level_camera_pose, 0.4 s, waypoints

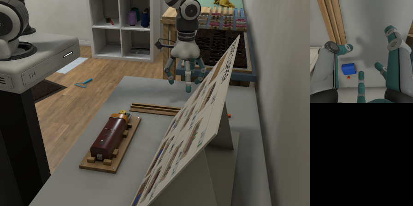R 104 472 1002, -1 100 -1, 94 1 35, 77, tips 0 -47 147, 89 -29 145, 28 38 147, -27 37 146, -112 -36 129. Base. Camera 1364, 0 50 87, 100 0 0
R526618501499600499594501535077t500500500i500500500m500500500r500500500l500500500 B500500500

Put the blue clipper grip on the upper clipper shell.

R549621493500600500600501491078r499501500
